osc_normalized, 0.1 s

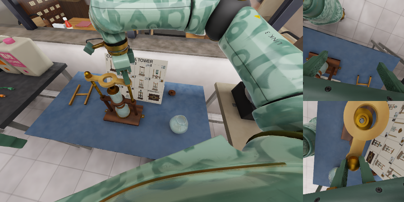R 465 -27 341, 0 -1 -100, 100 -1 0, 25. L 317 323 373, 1 1 -100, 39 92 1, 110. Base. Camera 136 -24 636, 53 -18 -83, -33 -95 0

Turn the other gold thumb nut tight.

[0.000, 0.000, 0.000, 0.005, -0.002, -0.192, 0.80, 0.000, 0.000, 0.000, 0.000, 0.000, 0.000, -1.00, 0.000, 0.000, 0.000]
